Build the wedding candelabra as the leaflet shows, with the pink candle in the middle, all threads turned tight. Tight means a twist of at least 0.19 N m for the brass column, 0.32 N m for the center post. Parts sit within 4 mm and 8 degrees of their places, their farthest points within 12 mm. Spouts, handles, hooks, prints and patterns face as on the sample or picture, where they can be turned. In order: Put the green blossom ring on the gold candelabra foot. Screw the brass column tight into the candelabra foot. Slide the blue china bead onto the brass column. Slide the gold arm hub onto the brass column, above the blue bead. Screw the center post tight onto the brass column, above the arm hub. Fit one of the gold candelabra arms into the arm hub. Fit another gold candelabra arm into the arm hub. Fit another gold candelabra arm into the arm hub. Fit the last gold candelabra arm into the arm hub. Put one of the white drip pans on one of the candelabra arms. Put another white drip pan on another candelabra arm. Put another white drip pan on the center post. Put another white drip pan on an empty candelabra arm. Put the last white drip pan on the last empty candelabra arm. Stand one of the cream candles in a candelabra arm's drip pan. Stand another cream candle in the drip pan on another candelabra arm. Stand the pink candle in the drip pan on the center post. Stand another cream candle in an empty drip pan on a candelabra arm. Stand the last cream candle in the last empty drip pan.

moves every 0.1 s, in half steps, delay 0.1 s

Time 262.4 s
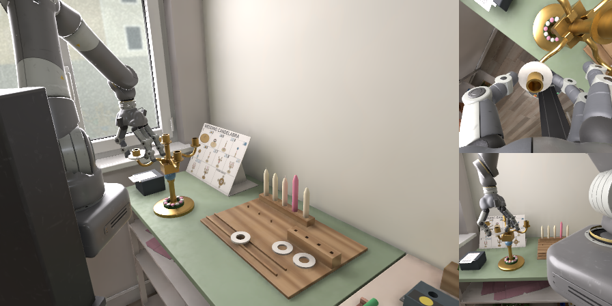C519 R404592531503600500593497464064t500455676i530595676m500542678r470595677e381468452

Rt500492500i500514492m500508500r500515492
Rt500494500i500517491r500522487
Ri500517490r500522486
Ri500514490r500515489
Ri500513490r500509493
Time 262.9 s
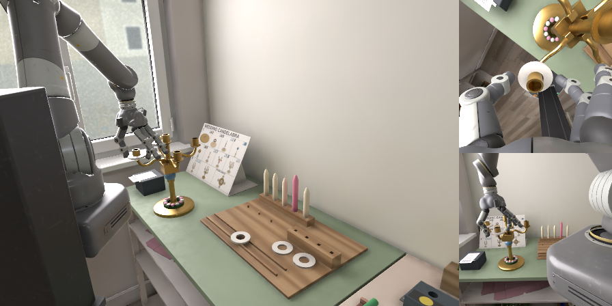C519 R404592531503600500593497464079t500448676i530612666m500550678r470617664e381468452

Rr500506495
hold
Ri500502498
hold
R500496500i500501499
R500478500
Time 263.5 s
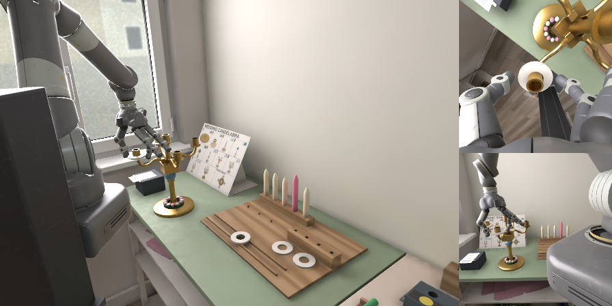C519 R404592531503600500593497464079t500448676i530624657m500550678r470624658e381468452

R502456499
R509434495500498500500
R519424489500496500500t500498500m500502500
R552442471498488501500
R582472454498480501500m500501500
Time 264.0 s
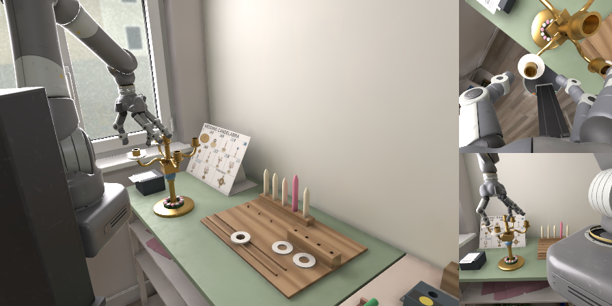C519 R407577529503600501594498467081t500447676i530625657m500551678r470624657e385463444

R595496448498476501500
R596508446497476500500
R595520448499476498500
R590530449499478498500
R589540450499478498500
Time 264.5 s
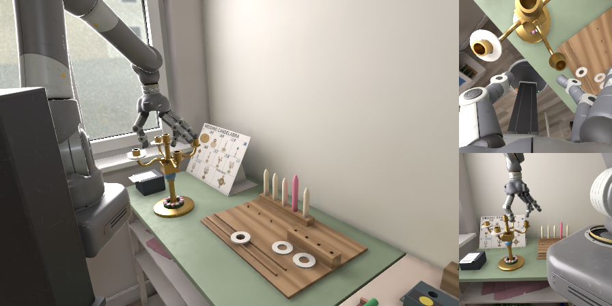C519 R433579515502600501599498489082t500446676i530625657m500552678r470624657e397459437

R586548453500478500500
R582554454500480500500
R582558454499480498500
R580558455499480498500
R580560455500480500500
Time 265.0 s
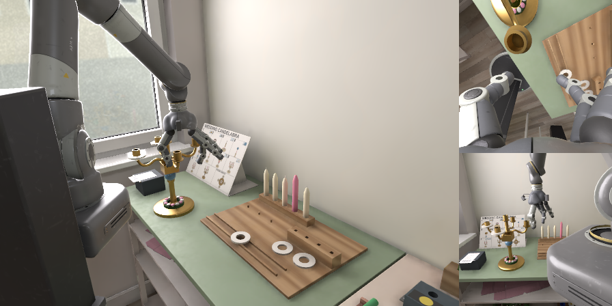C519 R456593502502600500600498510082t500446676i530625657m500552678r470624657e403461443

R580560455502482499500
R580560455500482497500
R580558455500480497500e554528541
R580558455502480499500e563530536
R578562456502480499500e572534528
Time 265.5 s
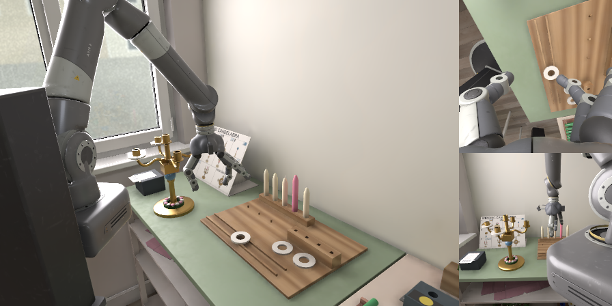C519 R478610489502600500596498528082t500446676i530625657m500552678r470624657e417468455

R576566456500482500500
R567574461500484500500
R558584469502486499500
R541590478500490497500
R527586485500494497500
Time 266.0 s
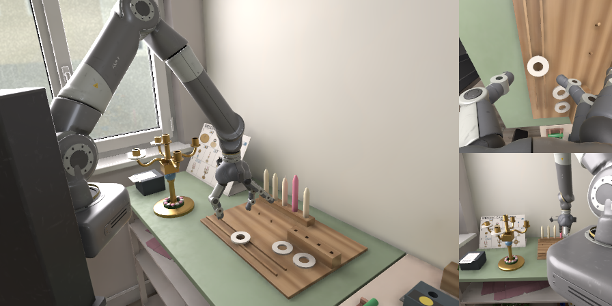C519 R497631479501600500590499543082t500446676i530625657m500552678r470624657e439480463

R512566492502496499500
R505544496
R500520500
R498506501
hold
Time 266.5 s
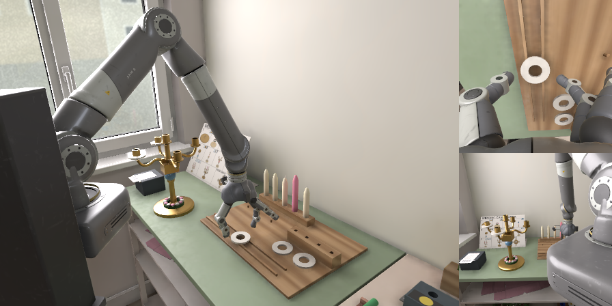C519 R500644477502600501589498545082t500446676i530625657m500552678r470624657e451489466

hold
R501518502
R501536502
R500538500
R502530499
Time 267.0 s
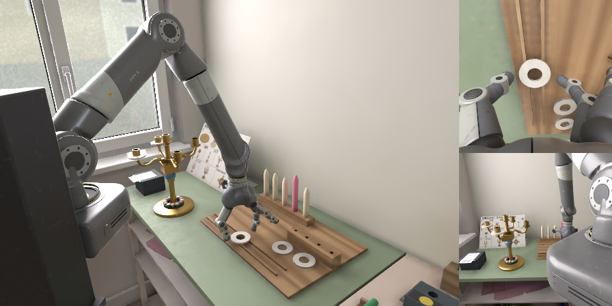C519 R500649478502600501589498545082t500446676i530625657m500552678r470624657e453492466

R499516498
hold
hold
Rt500504500m500496500
Rt500505500m500495500
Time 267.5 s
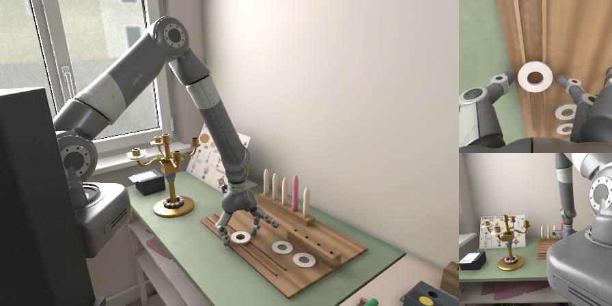C519 R500652477502600501589498545082t500446676i530625657m500552678r470624657e456495467

Rt500505500m500495500
Rt500505500m500495500
Rt500505500m500495500
Rt500505500m500495500
Rt500505500m500495500
